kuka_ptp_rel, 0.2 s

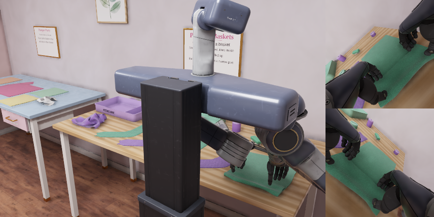R joints 50 47 -101 107 19 -69 54, 451 -85 51, -3 4 -100, 98 18 -2, 36, tips 15 21 124, 21 72 125, 4 73 125, -12 72 122, -28 75 109. L joints -79 68 113 106 -29 -55 -58, 449 74 51, -3 -4 -100, -99 16 3, 36, tips 15 -20 125, 21 -71 125, 4 -72 126, -13 -72 122, -28 -74 109. Torso joints 609. Base. Camera -668 -458 751, 71 62 -32, 65 -76 -2

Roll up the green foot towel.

R: PTP_REL {A1 2.42, A2 -1.56, A3 -3.47, A4 0.19, A5 -5.12, A6 2.85, A7 0.98}
R: GRIP(10.6)
R: SET_thumb({thumb_x 0.7, thumb_y 8.1, thumb_z -2.2})
R: SET_index({index_x 0.0, index_y -3.9, index_z -1.2})
R: SET_middle({middle_x 0.0, middle_y -2.4, middle_z -0.9})
L: PTP_REL {A1 -2.77, A2 -2.65, A3 2.04, A4 0.26, A5 5.92, A6 2.73, A7 -1.47}
L: GRIP(32.9)
L: SET_thumb({thumb_x -0.5, thumb_y -0.4, thumb_z 0.5})
L: SET_index({index_x 0.0, index_y -1.2, index_z 0.4})
L: SET_middle({middle_x 0.0, middle_y 1.0, middle_z -0.5})
